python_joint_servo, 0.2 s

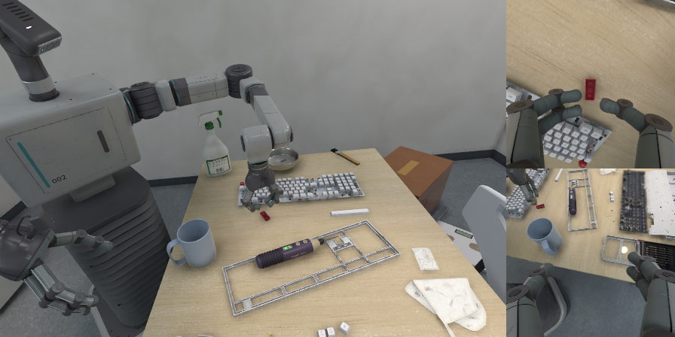R joints 56 40 -32 134 68 -89 98, 563 -94 215, 33 54 -77, 86 -51 0, 108, tips 0 -63 145, 12 62 147, -12 62 147. L joints 109 71 -106 102 -92 78 -76, 533 352 44, 0 0 -100, -29 -96 0, 22, tips 0 21 130, 12 -19 130, -12 -19 131. Torso joints 148. Camera 1000 -61 581, -65 55 -53, 69 71 -11
right.servo_j([0.969, 0.706, -0.557, 2.346, 1.183, -1.550, 1.714])
right.gripper.move(0.108)
right.move_thumb(0.000, -0.063, 0.145)
right.move_index(0.012, 0.062, 0.147)
right.move_middle(-0.012, 0.062, 0.147)
left.servo_j([1.902, 1.238, -1.843, 1.787, -1.597, 1.362, -1.321])
left.gripper.move(0.022)
left.move_thumb(0.000, 0.021, 0.130)
left.move_index(0.012, -0.019, 0.130)
left.move_middle(-0.012, -0.019, 0.131)
torso.move(0.148)

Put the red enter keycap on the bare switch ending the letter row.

right.gripper.move(0.109)
left.servo_j([1.887, 1.235, -1.847, 1.779, -1.603, 1.345, -1.315])
left.gripper.move(0.023)
left.move_middle(-0.012, -0.020, 0.130)
